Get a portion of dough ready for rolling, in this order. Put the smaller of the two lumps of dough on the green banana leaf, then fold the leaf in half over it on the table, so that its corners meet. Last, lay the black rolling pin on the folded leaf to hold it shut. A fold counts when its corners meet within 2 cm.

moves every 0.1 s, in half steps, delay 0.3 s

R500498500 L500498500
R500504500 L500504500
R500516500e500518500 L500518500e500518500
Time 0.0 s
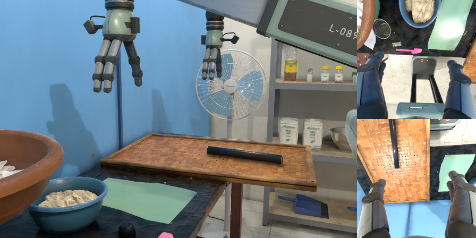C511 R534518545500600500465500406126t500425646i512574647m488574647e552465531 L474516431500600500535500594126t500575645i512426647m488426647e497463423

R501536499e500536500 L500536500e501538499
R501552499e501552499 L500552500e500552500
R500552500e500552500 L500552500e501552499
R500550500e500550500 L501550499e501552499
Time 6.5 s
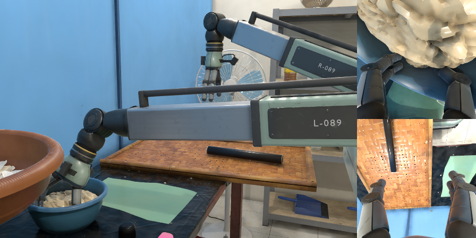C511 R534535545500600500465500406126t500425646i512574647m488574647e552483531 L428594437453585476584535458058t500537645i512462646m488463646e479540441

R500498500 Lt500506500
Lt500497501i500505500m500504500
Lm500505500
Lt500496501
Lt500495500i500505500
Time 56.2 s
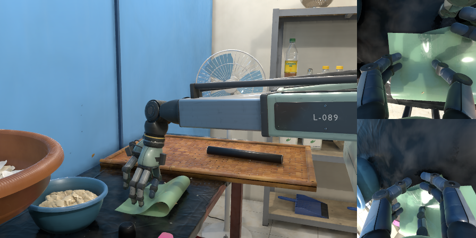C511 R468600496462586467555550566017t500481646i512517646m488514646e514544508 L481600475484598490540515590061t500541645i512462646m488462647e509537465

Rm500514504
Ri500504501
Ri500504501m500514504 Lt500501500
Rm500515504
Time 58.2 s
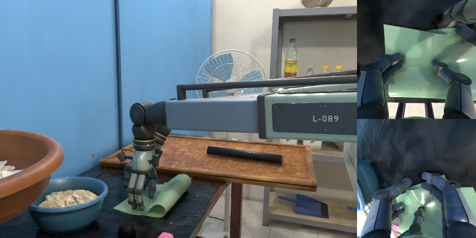C511 R468599497456585472556551566019t500481646i512518647m488517646e519544505 L480601475499600499537501593061t500540646i512462646m488462647e501538460

R507508507501506499500m500519505 Lt500499500m500499500
R507510507501506499500 Lm500499500
R509510505501506501500
R509510505501506501500
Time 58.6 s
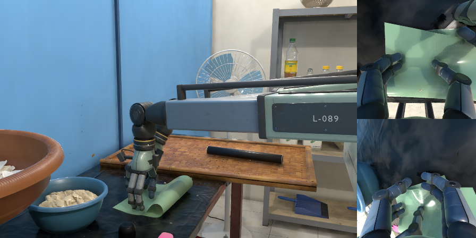C511 R469599498455585473558551564019t500481646i512518646m488517646e520544505 L480601475499600499537501593061t500541646i512462646m488462647e501538460

R507510504500504500500m500520504
Rm500521504
hold
hold
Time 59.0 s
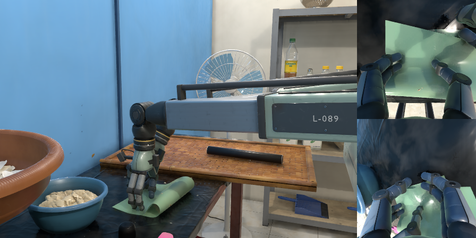C511 R470599499454585476560551562019t500481646i512518646m488516647e522544505 L480601475499600499537501593062t500540646i512462646m488461646e501538460

Rm500522504 L497508500t500499499
R501510501501500499500 L497508500497500500500
L497510500
Lt500498500
R503510500m500523504
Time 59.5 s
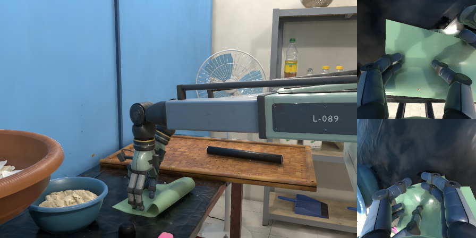C511 R471599499454585476561551561019t500481646i512518646m488516647e522544505 L480601475499600499537501593062t500540645i512462646m488461646e501538460

R503510500500502500500 Lt500498501
R506510503 Lm500500501
R507510504500504500500m500523504 Li500499501
R507510504500506500500m500524503 L499510499497498500500
R509510505501506499500
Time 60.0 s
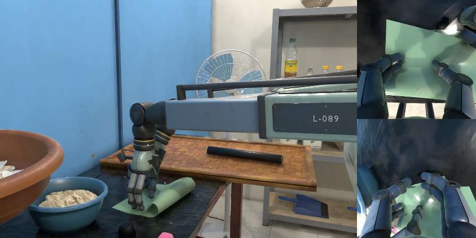C511 R471599499454585476562550561019t500481646i512518646m488517647e522543505 L480601475499600499538501593062t500540645i512462646m488461646e501538461

R509510505501506499500 Lm500501500
R509510505 Li500499500
Rm500524504
R504510504500502500500m500524504 Lt500497501
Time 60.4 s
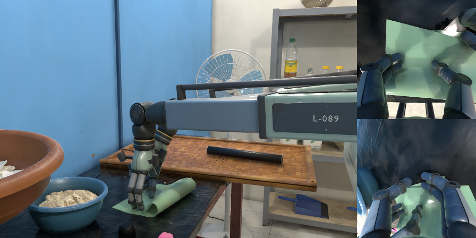C511 R472599500453585478564550558019t500481646i512518646m488517646e524543504 L480601475500600499538502593061t500540645i512462647m488461647e501538461

Li500498500
Rm500525504
hold
hold
